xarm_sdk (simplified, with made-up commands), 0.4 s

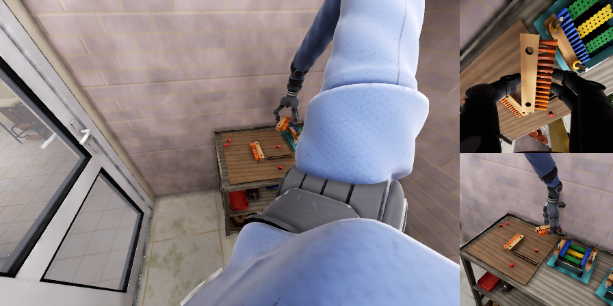R 451 -930 172, 0 0 -100, -97 -24 0, 51, tips 0 -37 176, 15 36 178, -15 36 178. Base. Head -46 44. Camera 111 -69 734, 49 -51 -71, -72 -69 0
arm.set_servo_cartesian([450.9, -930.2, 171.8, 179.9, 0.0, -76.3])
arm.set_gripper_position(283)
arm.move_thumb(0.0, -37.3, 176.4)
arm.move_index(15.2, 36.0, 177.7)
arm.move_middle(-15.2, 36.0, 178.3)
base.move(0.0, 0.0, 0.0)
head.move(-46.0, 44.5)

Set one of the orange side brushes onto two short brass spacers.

arm.set_servo_cartesian([409.2, -989.5, 179.9, 180.1, -0.2, -46.7])
arm.set_gripper_position(202)
arm.move_thumb(0.0, -23.7, 173.3)
arm.move_index(15.2, 25.4, 175.6)
arm.move_middle(-15.2, 24.2, 176.1)
